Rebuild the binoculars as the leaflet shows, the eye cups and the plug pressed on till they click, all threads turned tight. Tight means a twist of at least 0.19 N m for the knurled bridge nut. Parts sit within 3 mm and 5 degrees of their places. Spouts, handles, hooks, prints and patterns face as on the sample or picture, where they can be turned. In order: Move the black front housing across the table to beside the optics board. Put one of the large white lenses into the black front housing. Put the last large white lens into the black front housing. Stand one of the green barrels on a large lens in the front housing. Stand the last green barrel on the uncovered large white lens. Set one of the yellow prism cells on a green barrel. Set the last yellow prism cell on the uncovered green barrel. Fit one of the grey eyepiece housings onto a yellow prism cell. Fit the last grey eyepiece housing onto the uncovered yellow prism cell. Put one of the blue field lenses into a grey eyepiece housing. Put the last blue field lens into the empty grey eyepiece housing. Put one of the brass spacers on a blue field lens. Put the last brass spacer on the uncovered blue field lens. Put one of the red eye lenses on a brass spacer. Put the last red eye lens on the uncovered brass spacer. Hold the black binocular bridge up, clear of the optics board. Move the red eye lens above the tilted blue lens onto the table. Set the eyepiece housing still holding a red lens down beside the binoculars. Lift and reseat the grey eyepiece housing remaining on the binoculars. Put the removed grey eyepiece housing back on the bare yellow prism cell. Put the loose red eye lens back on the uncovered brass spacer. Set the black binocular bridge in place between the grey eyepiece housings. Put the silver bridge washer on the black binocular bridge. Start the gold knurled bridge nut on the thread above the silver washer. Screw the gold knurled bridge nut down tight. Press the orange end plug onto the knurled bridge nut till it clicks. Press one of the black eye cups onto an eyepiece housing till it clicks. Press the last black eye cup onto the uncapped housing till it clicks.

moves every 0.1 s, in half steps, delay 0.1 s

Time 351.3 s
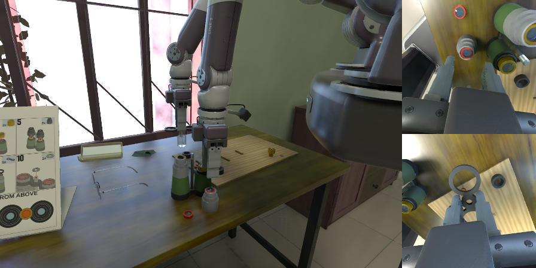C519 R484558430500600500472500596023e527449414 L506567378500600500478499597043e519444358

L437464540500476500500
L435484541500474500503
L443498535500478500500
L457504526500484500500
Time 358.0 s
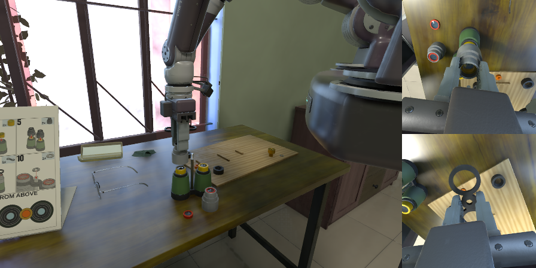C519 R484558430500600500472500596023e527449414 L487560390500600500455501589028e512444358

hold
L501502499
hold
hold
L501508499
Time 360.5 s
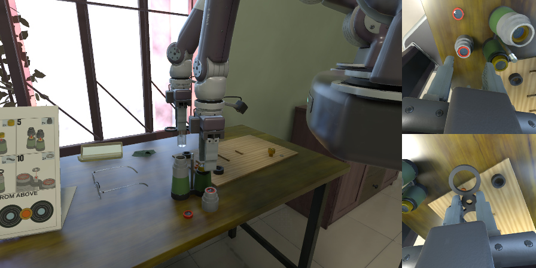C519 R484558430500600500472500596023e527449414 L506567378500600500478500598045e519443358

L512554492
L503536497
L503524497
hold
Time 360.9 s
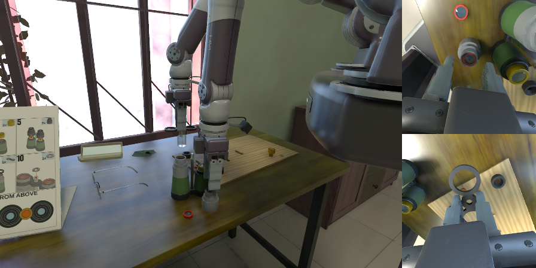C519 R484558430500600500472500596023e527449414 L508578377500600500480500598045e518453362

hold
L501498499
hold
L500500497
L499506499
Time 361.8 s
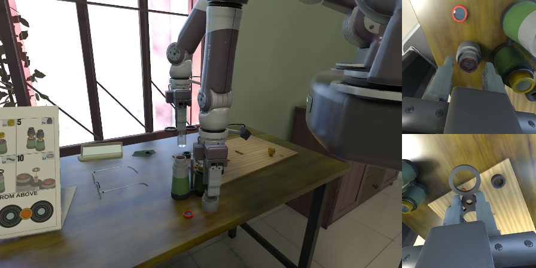C519 R484558430500600500472500596023e527449414 L508582377500600500480500598045e517457363

L501514499
hold
hold
hold
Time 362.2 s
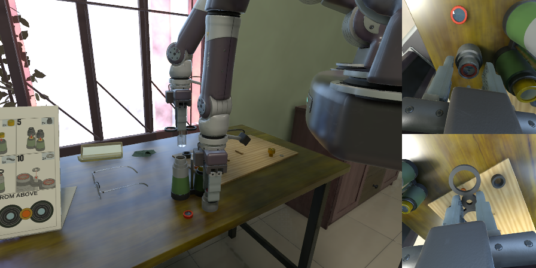C519 R484558430500600500472500596023e527449414 L508585377500600500480500598045e517460364

L501498499500500500460
L501498499500500500460
L501500499500500500466
hold
L501492499
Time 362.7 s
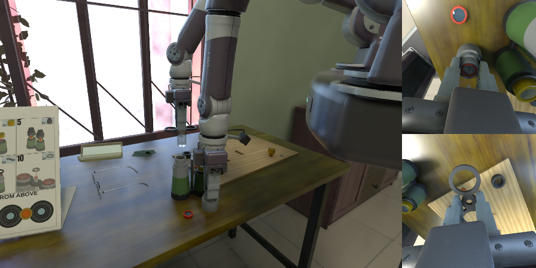C519 R484558430500600500472500596023e527449414 L508585377500600500480500598028e517460364

L501480499
L500458500
L501430499
L500408506
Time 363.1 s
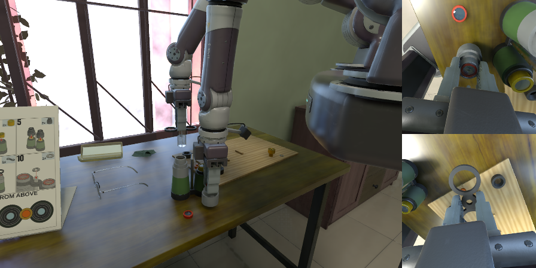C519 R484558430500600500472500596023e527449414 L508579377500600500480500598028e517456363

L497400521
L490410540
L484432556
L482466564
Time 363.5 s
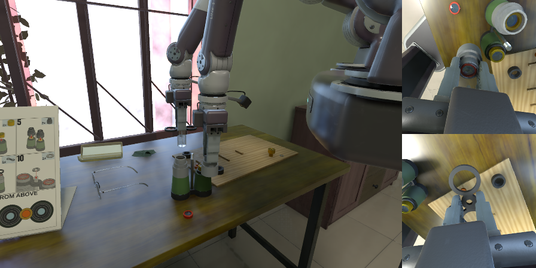C519 R484558430500600500472500596023e527449414 L506560383499600500480500598028e521441358

L483500560
L489518544
L495522523
L500514506
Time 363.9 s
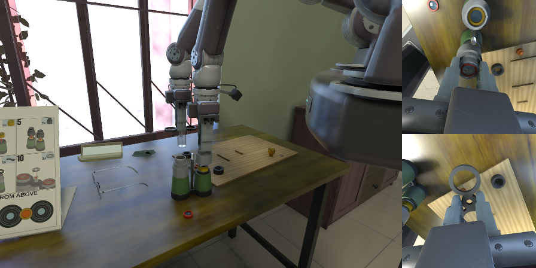C519 R484558431500600500472500596023e527449414 L503561394500600499480501598028e521443362

L501506499
hold
hold
hold
L500508497
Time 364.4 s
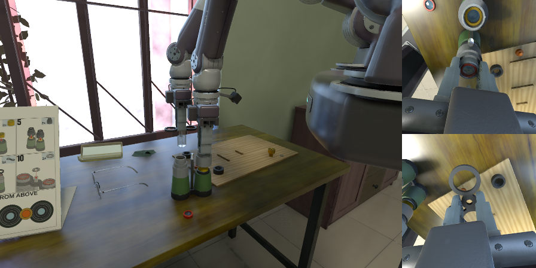C519 R484558430500600500472500596023e527449414 L503562394500600500480500598028e521445363

L500516497
L500520497
L500520497
L500516497
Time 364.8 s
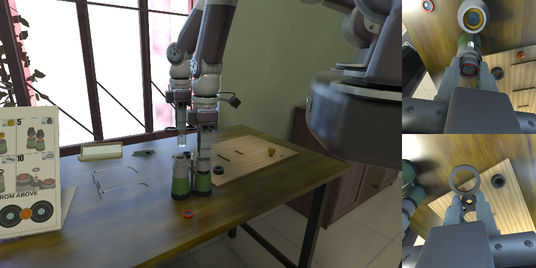C519 R484558430500600500472500596023e527449414 L503566394500600500480500598028e520448364

L503514497500500500513
hold
hold
hold
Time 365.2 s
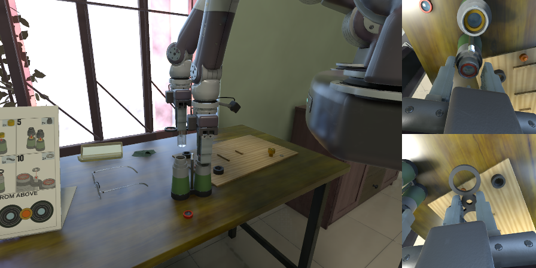C519 R484558430500600500472500596023e527449414 L503568394500600499480500598041e520450365

L501496499
L500486497
L498472493
L492456473500494500500
L485450448500488500500
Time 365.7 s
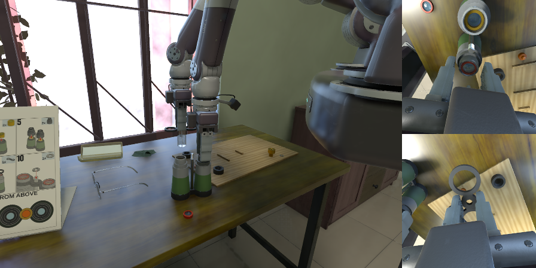C519 R484558430500600500472500596023e527449414 L502566394500600500480500598041e520448364

L477472425500482500500
L472506409500480500500
L472544409500480500500
L477570422500484500500
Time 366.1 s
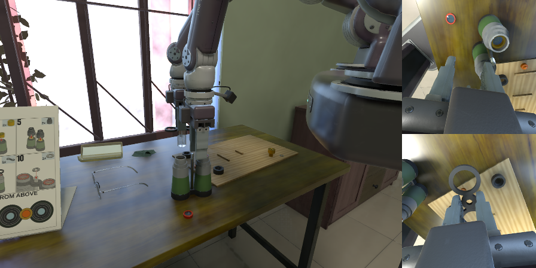C519 R484558430500600500472500596023e527449414 L498561380500600500469500595041e516441355

L483586444499488501500
L490590466499492501500
L496584483
L501572493
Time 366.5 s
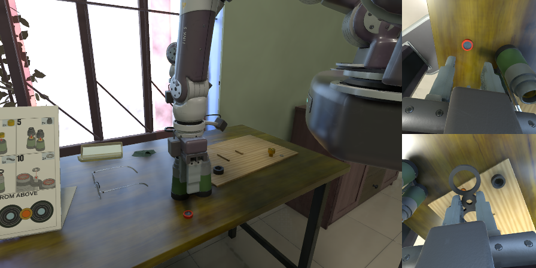C519 R484558430500600500472500596023e527449414 L494577368500600500460500592041e507453354

L503550497
L501532499
hold
hold
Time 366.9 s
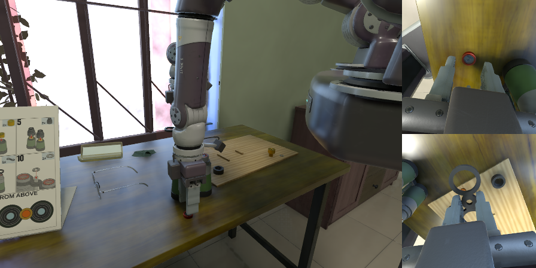C519 R484558430500600500472500596023e527449414 L494589367500600500460500592041e505463356

L501498499
hold
L501502499
L501510499
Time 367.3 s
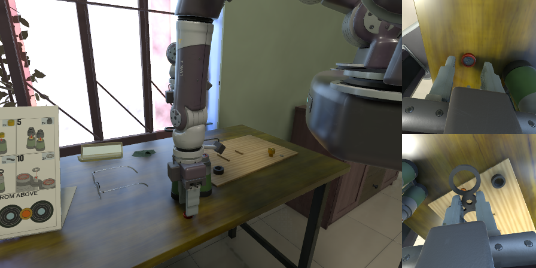C519 R484558430500600500472500596023e527449414 L494589367500600500460500592041e505464356

L501520499
L501522499
L501518499
hold
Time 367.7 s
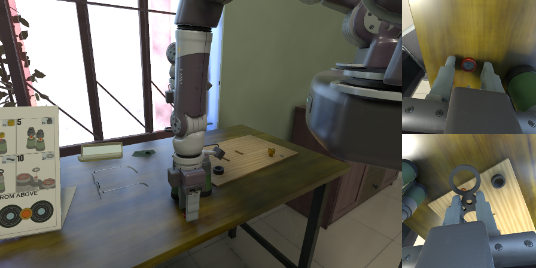C519 R484558430500600500472500596023e527449414 L494593367500600500460500592041e504467357

hold
hold
L503498500500500500460
hold
hold
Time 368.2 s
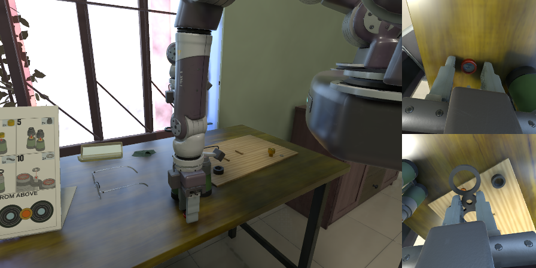C519 R484558430500600500472500596023e527449414 L494594367500600500460500592033e504468357

hold
L501494499
L501482499
L501462499
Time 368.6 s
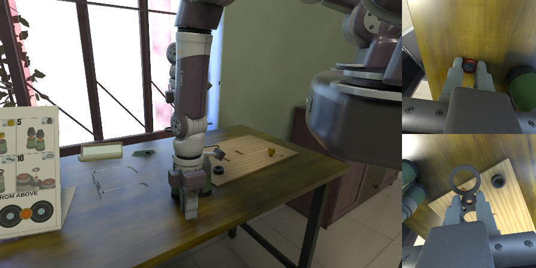C519 R484558430500600500472500596023e527449414 L494593368500600500460500592021e504468357

L501438499
L500418503
L499402507
L494400521
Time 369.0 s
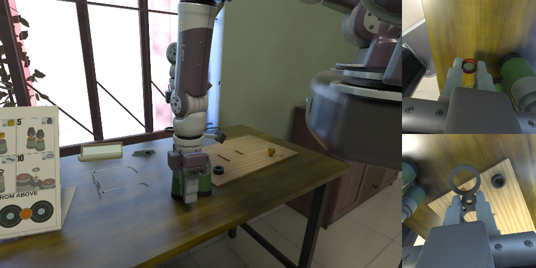C519 R484558430500600500472500596023e527449414 L494580368500600500460499592021e506457355

L488408543499502499500
L481424562499504499500
L479442573500504500500
L479464573500504500500
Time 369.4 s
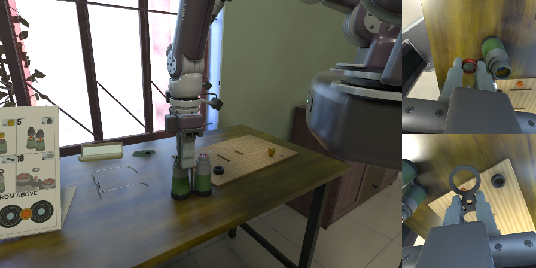C519 R484558430500600500472500596023e527449414 L491562377500600500461500592021e511443353

L483488563
L488506546
L494514521
L497512506
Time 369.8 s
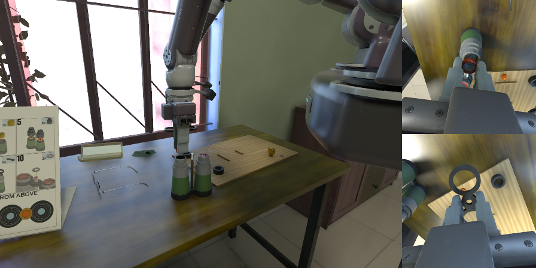C519 R484558430500600500472500596023e527449414 L487561389500600499463501593021e512445358

hold
L501500499
hold
hold
L503506497
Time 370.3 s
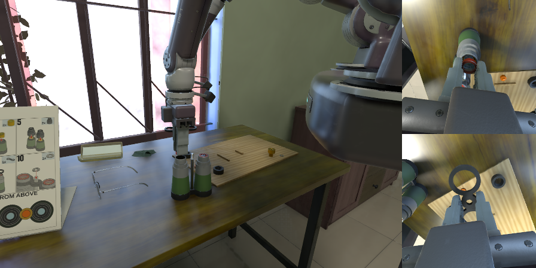C519 R484558430500600500472500596023e527449414 L487562390500600500463500593021e511447359

L503514497
L503514497
L501510499500502500514
L501506499
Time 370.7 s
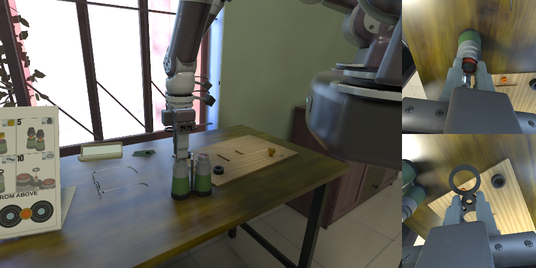C519 R484558430500600500472500596023e527449414 L487564389500600500463500593024e511449359

hold
hold
L503498497
L503492497
L501486499
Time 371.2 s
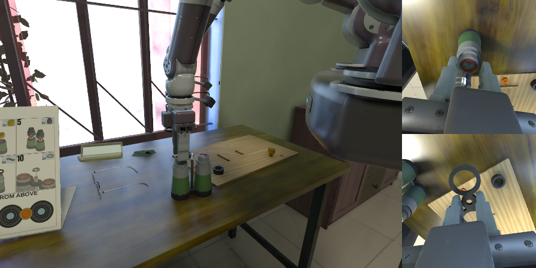C519 R484558430500600500472500596023e527449414 L487565389500600499464500593035e511449359

L501484499
L501486499
L501490499
hold
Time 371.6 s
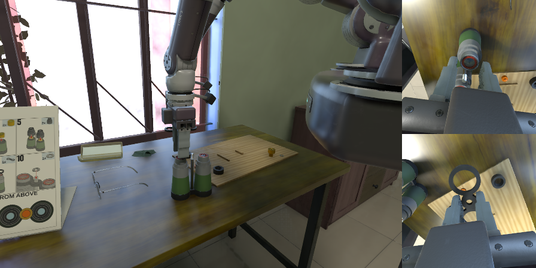C519 R484558430500600500472500596023e527449414 L487563389500600500464500593035e511447359

hold
hold
L498488496
R503498497 L494478489
R505498488 L482472467501508499500
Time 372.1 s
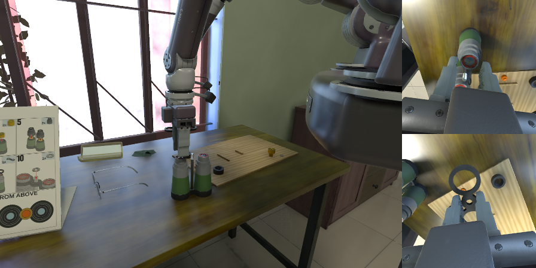C519 R484558430500600500472500596023e527449414 L487562389500600499464500593035e511447358

R509498473 L466472442501516499500
R513498450 L453474424500522500500
R521500430 L447474413500526500500
R527502411 L444472408500526500500
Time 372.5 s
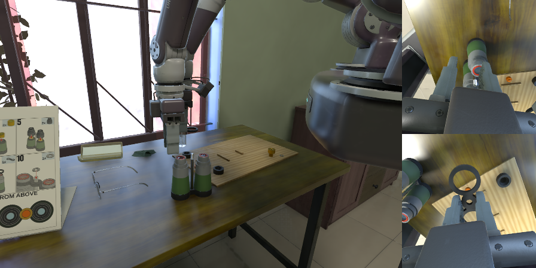C519 R486558425500600500472500596023e527447411 L481556379500600500473500596035e508441351

R530502402 L444472410499526501500
R530500402 L444474410499526501500
R527500408 L442474409499526501500
R524500424 L442472409499526501500
